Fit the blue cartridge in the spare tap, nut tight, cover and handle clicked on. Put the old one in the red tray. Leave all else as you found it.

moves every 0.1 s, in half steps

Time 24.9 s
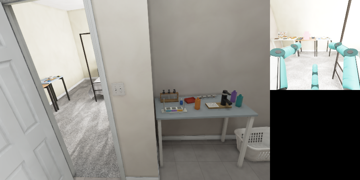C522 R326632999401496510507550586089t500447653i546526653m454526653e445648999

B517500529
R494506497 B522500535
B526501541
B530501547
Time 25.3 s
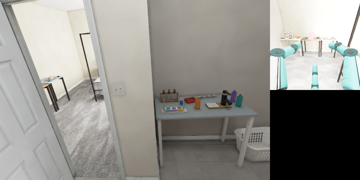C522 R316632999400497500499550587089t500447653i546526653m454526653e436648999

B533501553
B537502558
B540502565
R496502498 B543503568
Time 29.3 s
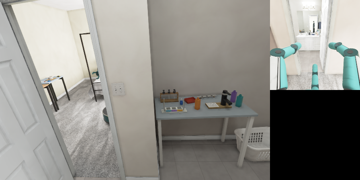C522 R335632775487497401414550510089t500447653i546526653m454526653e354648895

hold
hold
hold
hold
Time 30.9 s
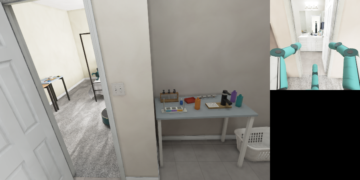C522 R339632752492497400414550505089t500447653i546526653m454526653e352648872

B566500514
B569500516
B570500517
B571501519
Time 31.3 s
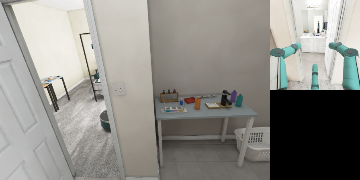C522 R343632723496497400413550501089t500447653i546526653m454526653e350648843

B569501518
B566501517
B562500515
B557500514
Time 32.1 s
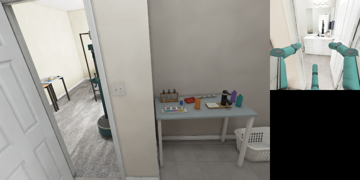C522 R353632675504497400414550495089t500447653i546526653m454526653e351648797

B514500505
B506500502
B507500499
B515500496
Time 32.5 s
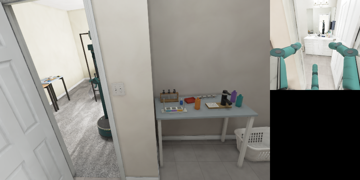C522 R354632672505497400414550494089t500447653i546526653m454526653e351648792

B527500494
B537500491
B546499489
B553499487
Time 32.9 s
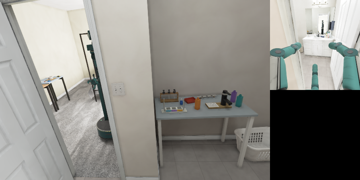C522 R352632657503497400414550496089t500447653i546526653m454526653e352648778

B559499487
B564499487
B568499486
B570499485
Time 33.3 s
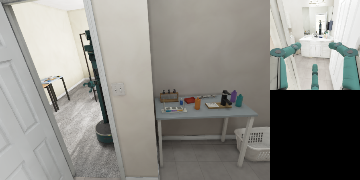C522 R347632631499497400413550499089t500447653i546526653m454526653e351648751

B571499485
B570499485
B568499485
B564499486
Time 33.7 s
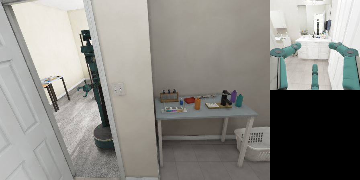C522 R340632601494497400414550503089t500447653i546526653m454526653e350648722

B559499487
B552499489
B546499490
B537500493
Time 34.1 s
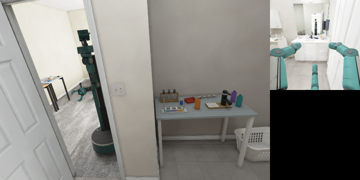C522 R333632578491497400414550507089t500447653i546526653m454526653e348648699

B528500495
B518500496
hold
hold
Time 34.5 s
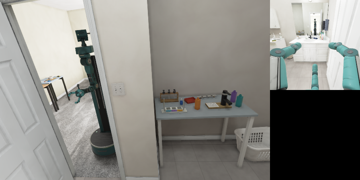C522 R331632570490497401414550508089t500447653i546526653m454526653e347648690

hold
hold
hold
hold
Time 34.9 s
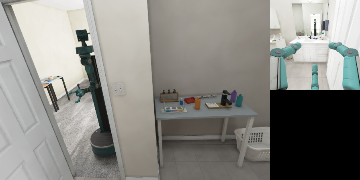C522 R331632571490497401414550507089t500447653i546526653m454526653e347648691

hold
hold
hold
hold
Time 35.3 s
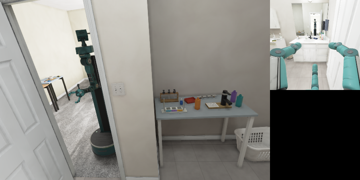C522 R331632571490497401414550507089t500447653i546526653m454526653e347648691

hold
B501500500
B506500500
B514500500
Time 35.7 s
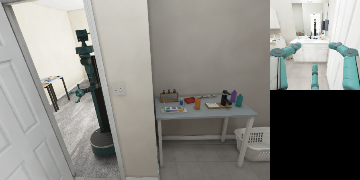C522 R331632570490497401414550507089t500447653i546526653m454526653e347648690

B523500500
B531500500
B538500500
B544500500
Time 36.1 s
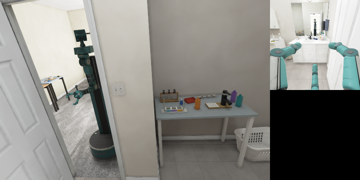C522 R329632558489497401414550507089t500447653i546526653m454526653e345648678

B551500501
B556500501
B561500500
B565500500
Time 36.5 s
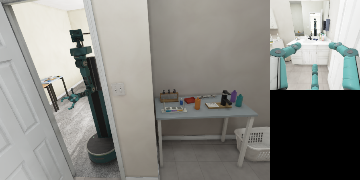C522 R327632536490497401414550507089t500447653i546526653m454526653e343648655

B569500500
B572500500
B573500500
B574500500
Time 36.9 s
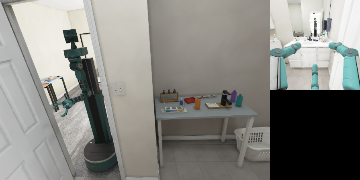C522 R324632505490497401414550507089t500447653i546526653m454526653e339648625

B573500500
B572500500
B570500500
B568500500
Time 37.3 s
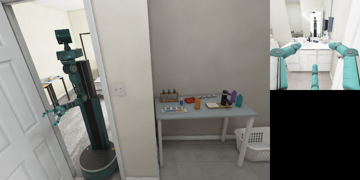C522 R320633474490497401414550508089t500447653i546526653m454526653e336648595

B565500500
B559500501
B553500501
B548500500
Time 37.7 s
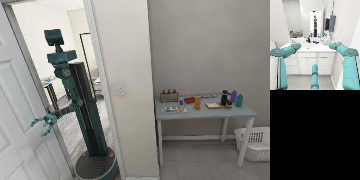C522 R318632449490497401414550507089t500447653i546526653m454526653e334647572

B542500500
B535500500
B527500500
B519500500
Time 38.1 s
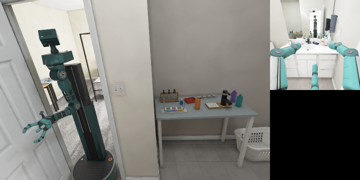C522 R316633433490497401414550508089t500447653i546526653m454526653e333647556

B510500500
B502500501
B501500505
B505500511
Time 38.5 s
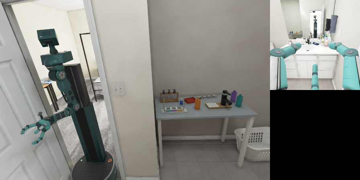C522 R316632431490497401414550507089t500447653i546526653m454526653e332647553

B511500520
B517501528
B522501535
R502502498 B527501538
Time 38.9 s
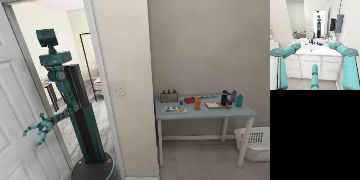C522 R326632424498497400413550500089t500447653i546526653m454526653e333647548

B531501543
R502502504 B534502550
B537502557
B540502561
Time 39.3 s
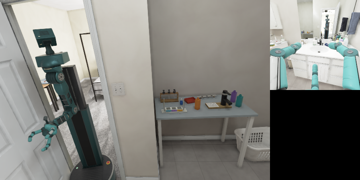C522 R345632412512497401414550488089t500447653i546526653m454526653e334647535

B543503565
R502502500 B546503571
B549504574
R504502502 B550504577
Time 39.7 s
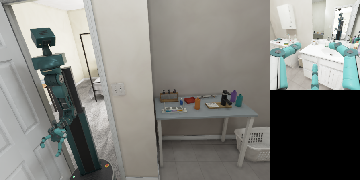C522 R375632399532497405419550470089t500447653i546526653m454526653e339647517

B551504580
B553504582
B555505584
B556505586
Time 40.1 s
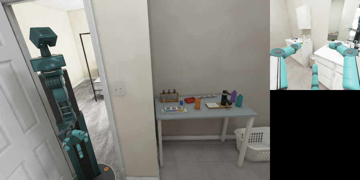C522 R413632394554496416428550451089t500447653i546526653m454526653e350648496

B556505586
B556505584
B556505585
B555505584
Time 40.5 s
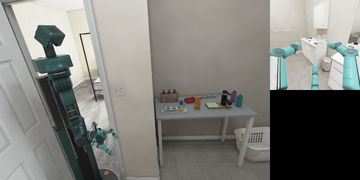C522 R454633395574497433443550435089t500447653i546526653m454526653e367648479

B553505582
B551505579
B550505577
B549504573
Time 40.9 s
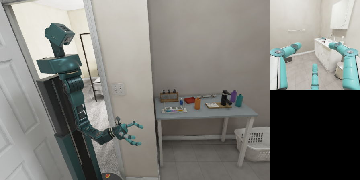C522 R491632409588497453460550423089t500447653i546526653m454526653e386648468

B546504568
B542503564
B539503559
B536503552
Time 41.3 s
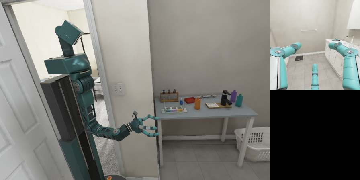C522 R518632426596497471476550417089t500447653i546526653m454526653e403648463

R498498502 B533502548
B529502540
R496498498 B525502534
B520501527
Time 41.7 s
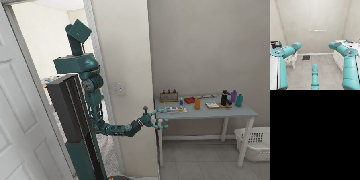C522 R535632441599497485488550414089t500447653i546526653m454526653e415648462

B516501521
R496498500 B512501516
B508501511
hold
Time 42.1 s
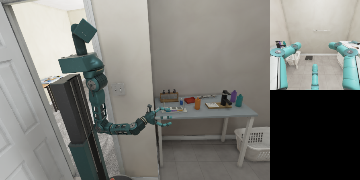C522 R541632446599497490493550414089t500447653i546526653m454526653e421648461

B504501502
B510501502
R500500500 B520501501
B529501497
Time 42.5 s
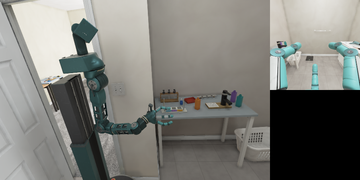C522 R544631448600496492495550414089t500447653i546526653m454526653e425648461

B537500492
B544500490
B551499490
B557499491
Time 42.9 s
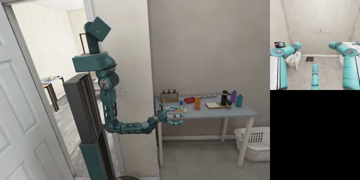C522 R563632447600497492495550414089t500447653i546526653m454526653e443648460

B562499491
B566498493
B570498493
B572498496
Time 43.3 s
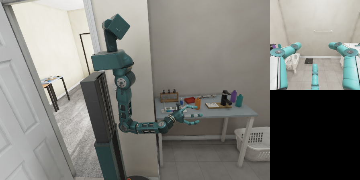C522 R590632443600497491494550414089t500447653i546526653m454526653e470648457

B573498498
B573498498
B571498500
B569498501
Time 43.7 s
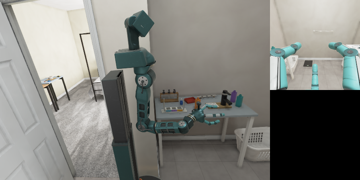C522 R621632439599497490493550414089t500447653i546526653m454526653e501648454

B566499502
B562499503
B556499503
B550499502
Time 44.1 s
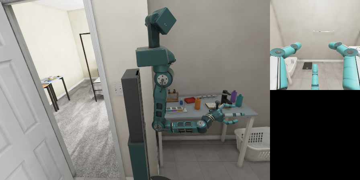C522 R647632436599497490493550414089t500447653i546526653m454526653e527648451

B543499503
B535499503
B528499503
B519499502
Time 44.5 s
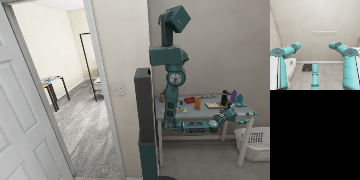C522 R663632434599497490493550414089t500447653i546526653m454526653e543648449

B510499502
B504499503
B506499509
B511499520
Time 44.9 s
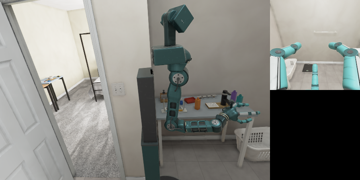C522 R666632436600497492494550414089t500447653i546526653m454526653e546648449

B518500534
R510504501 B525500548
R510504503 B531501559
B535501569
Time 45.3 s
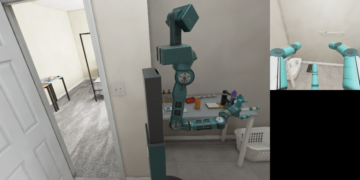C522 R676632450600497503504550414089t500447653i546526653m454526653e555648450

B538502577
B540503582
B542504587
B544504587
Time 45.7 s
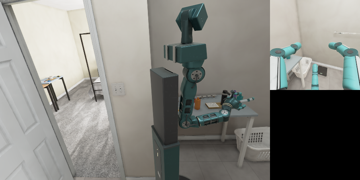C522 R688632481597497525523550417089t500447653i546526653m454526653e571648454

R502502504 B544504586
B543504583
R498500502 B541504579
R496498500 B538504572
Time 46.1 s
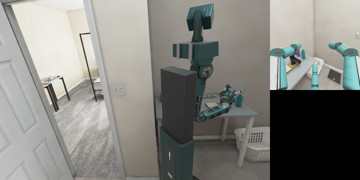C522 R695632516588497547542550424089t500447653i546526653m454526653e586648462

B534503564
B529503553
B524502542
R498498496 B518502531
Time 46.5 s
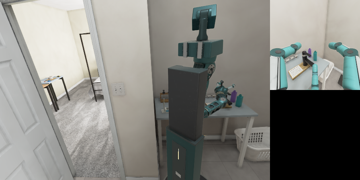C522 R693632542579497561554550432089t500447653i546526653m454526653e596648470

R498498496 B512501519
R498498496 B505501509
R498498496
hold
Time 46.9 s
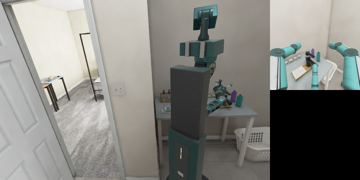C522 R693632547577497564556550434089t500447653i546526653m454526653e598648472

hold
hold
hold
hold
